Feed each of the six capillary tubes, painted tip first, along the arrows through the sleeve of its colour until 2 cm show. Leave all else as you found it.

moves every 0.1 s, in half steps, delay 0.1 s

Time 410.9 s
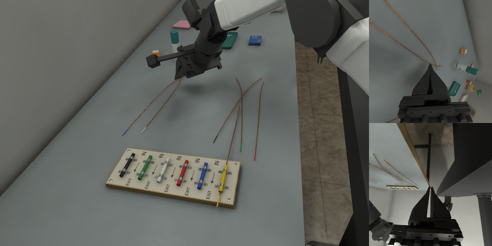C538 R570588412471567432592499460004 L484593429467571562465430562000

hold
hold
L499518506
L496522509496500499500
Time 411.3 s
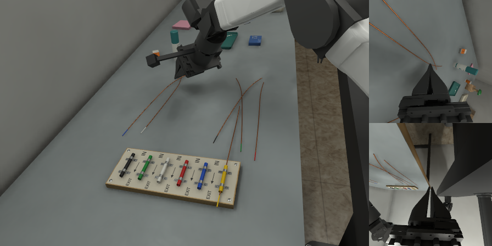C538 R570588412471567432592499460004 L484593430467571562465430562000

L486528513496498499500
L480532514495496497500
L481534512
L482536506495494497500
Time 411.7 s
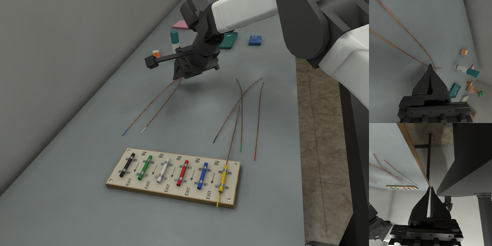C538 R570588412471567432592499460004 L482596432466571561464430562000

L484536498
L485534494
L490532491497496497500
L494530492
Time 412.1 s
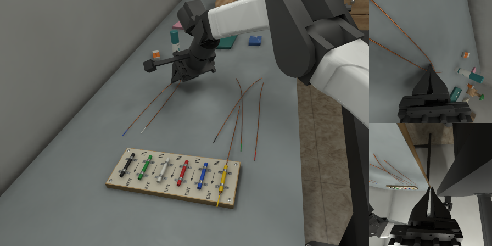C538 R570588412471567432592499460004 L480599434466572560463431562000

L495530495
L496530493
L497534495
L498538493
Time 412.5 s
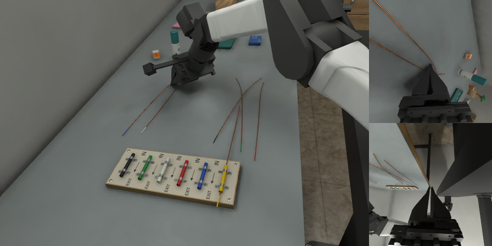C538 R570588412471567432592499460004 L480601434466572560463431562000

L501538488495496497500
L509536488493496494500
L521536482491492494500
L534534478488490491500
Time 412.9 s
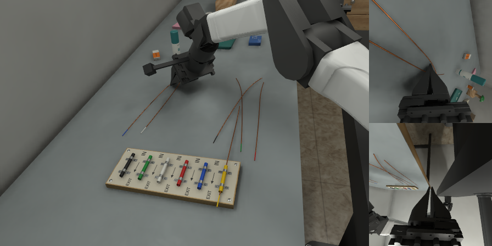C538 R570588412471567432592499460004 L480601434466572561463430561000

L555528468485488486500
L573522462480486483500
L584518459478486480500
L584514459478486480500
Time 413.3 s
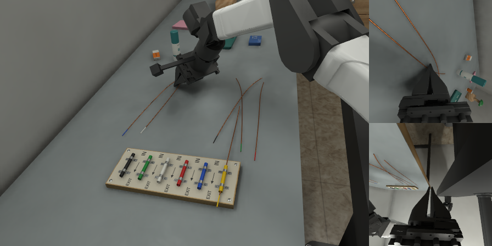C538 R570588412471567432592499460004 L485601432463574556456433559000

L580512452478484480500
L573512444478480480500
L563512443480478481500
L552512447483480484500
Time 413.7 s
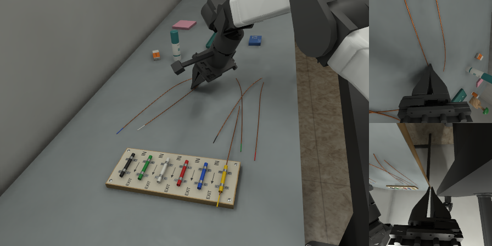C538 R570588412471567432592499460004 L497601427465582545444443560000

L540512456484486488500
L529512466486492490500
L517512473
L510510478
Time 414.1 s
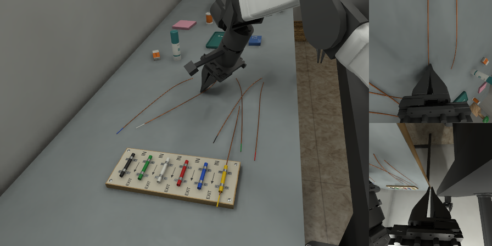C538 R570588412471567432592499460004 L502602422465585539436448556000

L501510488487498493500
L492506498
L496496501
L504484493
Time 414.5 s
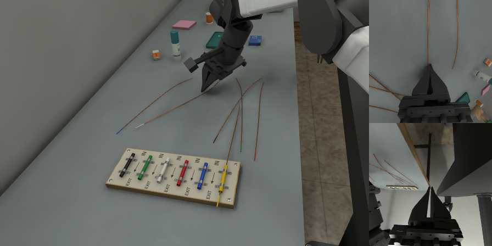C538 R570588412471567432592499460004 L501601422467587536435451558000

L509474488
L512468484499498498500
L513464491
L511458497
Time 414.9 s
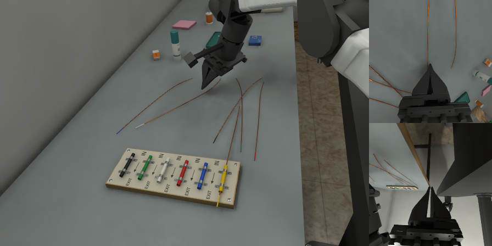C538 R570588412471567432592499460004 L502598420468589533434454559000

hold
hold
hold
hold
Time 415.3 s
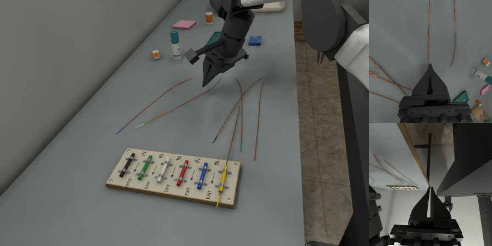C538 R570588412471567432592499460004 L503596420468589533434454559000

L497480505506502501500
L484480506507504504500
L458480512513510507500
L425478512518516511500
L391476508523520516500
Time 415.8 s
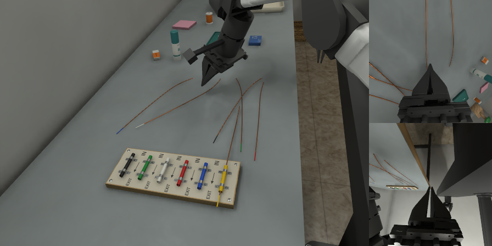C538 R570588412471567432592499460004 L500596421467587536436451560000

L376474502523522522500
L388476501521520522500
L414482506516516518500
L437494511511512513500
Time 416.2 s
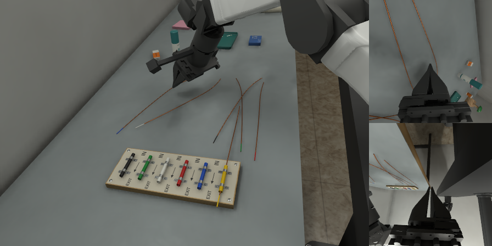C538 R570588412471567432592499460004 L480595421464578551450438560000

L461516517504506507500
L475536519
L485552513496502499500
L496552507
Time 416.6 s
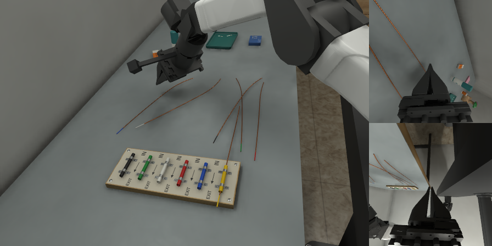C538 R570588412471567432592499460004 L471594424461572557457431558000

L500546502
L499534498
L502528500497502497500
L498524500
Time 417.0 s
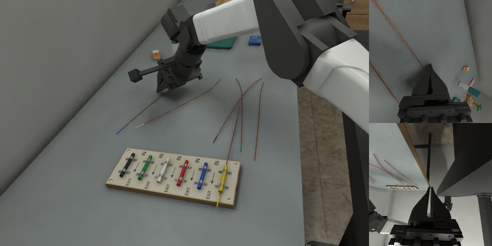C538 R570588412471567432592499460004 L471601425461574555457433560000

L499526498
L501530496
L503536495
L506540491
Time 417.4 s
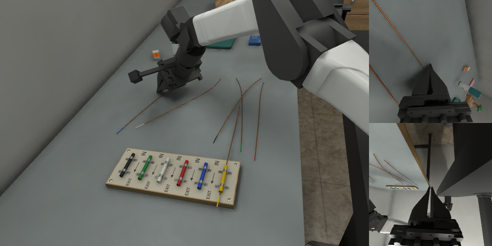C538 R570588412471567432592499460004 L470601425461573556457432559000

L509538488493498494500
L519538482492494490500
L527534474489488487500
L545530466484482482500
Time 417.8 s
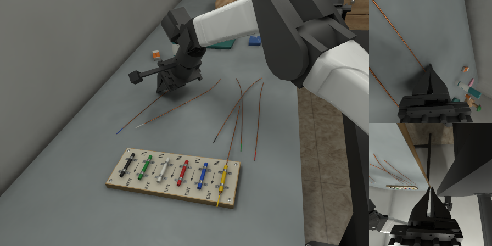C538 R570588412471567432592499460004 L471601426461573556457431558000

L564526458479478478500
L571520454475478477500
L567514455476480480500
L555510460481486483500
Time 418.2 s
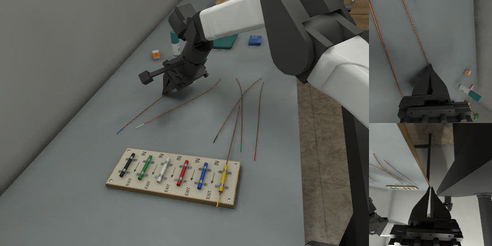C538 R570588412471567432592499460004 L476601423459578548445437555000

L539508468487490486500
L524508477
L510508486
L500508490
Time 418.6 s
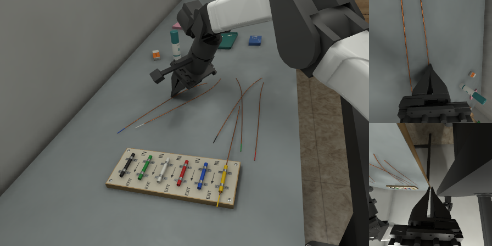C538 R570588412471567432592499460004 L481602419460582542439442554000

L494506501
L495496503
L505488495497500497500
L515480489499498498500
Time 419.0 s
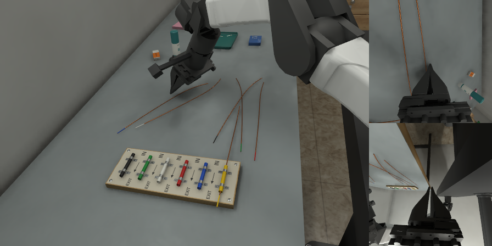C538 R570588412471567432592499460004 L480598420461583541438444555000

L518466486500498498500
L516456492
L512450503
L508456508
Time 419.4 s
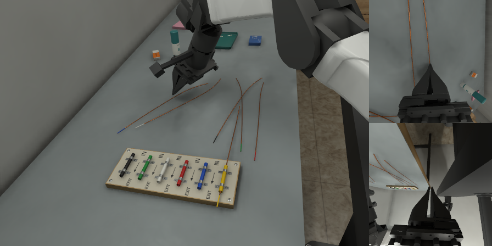C538 R570588412471567432592499460004 L482598417462585538437447556000

hold
hold
hold
L499484487502492500500
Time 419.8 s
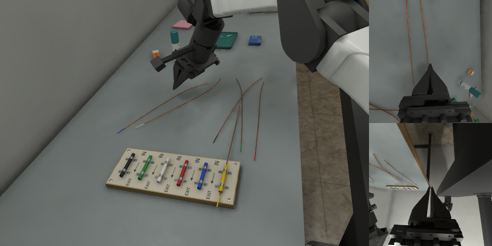C538 R570588412471567432592499460004 L483595418462584539437446556000

L495488470500486498500
L492494449498480493500
L481500434498474493500
L473508442497476495500
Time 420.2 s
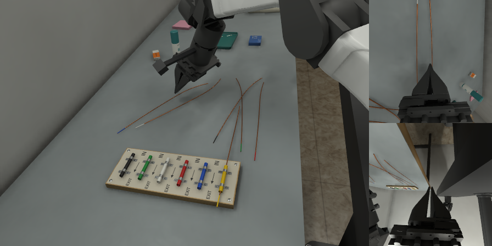C538 R570588412471567432592499460004 L483596413462586535432449553000

L473512467499484498500
L478514490
L485522501500498500500
L489530503
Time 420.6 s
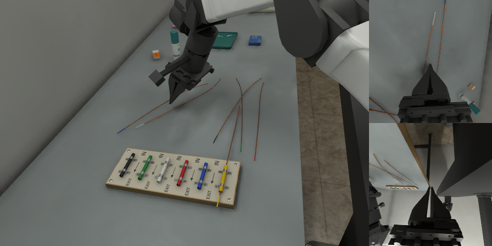C538 R570588412471567432592499460004 L480599406462587530426452547000

L494536501
L495534497496500499500
L495528497
L495524497498500500500
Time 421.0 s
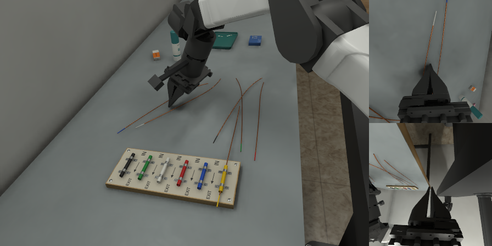C538 R570588412471567432592499460004 L479602406462588529426452547000

L497526495
L498530493498500500500
L496534493
L498536491497500497500
L500536490
L510534484496496493500
L522534477493492488500
L540530464490486481500
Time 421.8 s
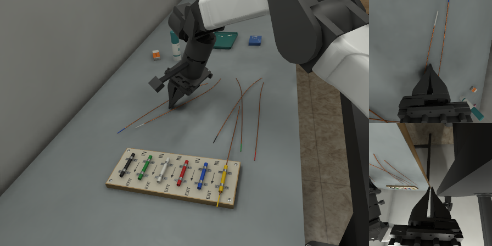C538 R570588412471567432592499460004 L479603406462588530425452546000

L556528448486482474500
L575526436481480467500
L589522429478482464500
L595520433476488465500
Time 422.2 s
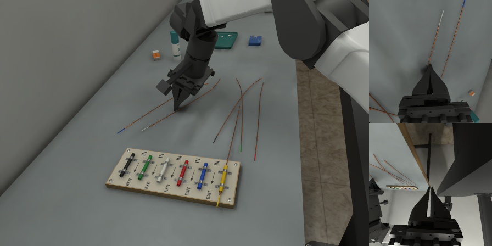C538 R570588412471567432592499460004 L485603403467591526417459538000

L596516437475494467500
L594516445477502470500
L592514451477506470500
L581512456480506474500
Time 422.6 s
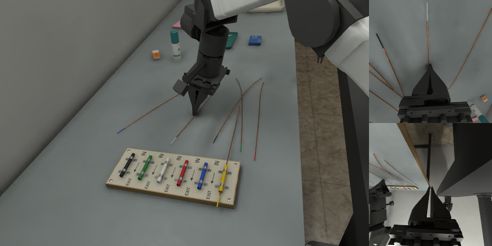C538 R570588412471567432592499460004 L497604397479596518412473540000

L567512461483506477500
L554510466
L538510470487502485500
L521510474487500486500
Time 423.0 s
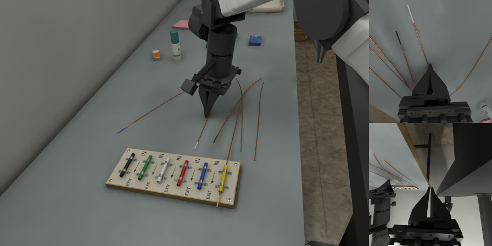C538 R570588412471567432592499460004 L503604394486598515412480544000

L508506475487498486500
L499496487
L489484493497496495500
L493472494500496500500
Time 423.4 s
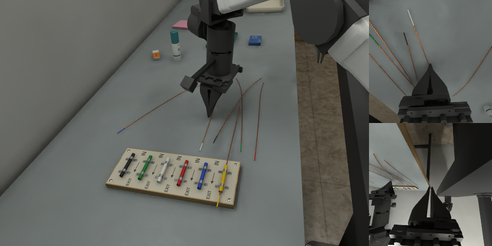C538 R570588412471567432592499460004 L503602392490599510411486544000

L501466494502496500500
L501460496
L498460500505498503500
L498464501
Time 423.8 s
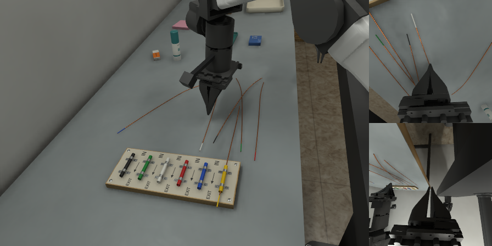C538 R570588412471567432592499460004 L503600391490599510411487543000

hold
hold
hold
L489486503505500505500
L475488508508504508500
